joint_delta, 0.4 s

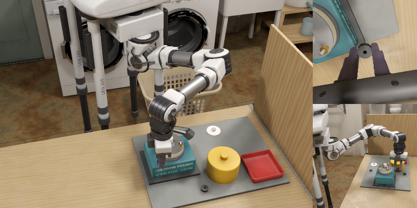R joints -26 107 83 96 71 95 -135, 704 -214 153, -2 0 -100, 89 -45 -1, 23. Torso joints 593. Base. Camera 1411 -679 1110, -64 41 -65, 54 84 0

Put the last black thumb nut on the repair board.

R576425570409587456721487 B500500500
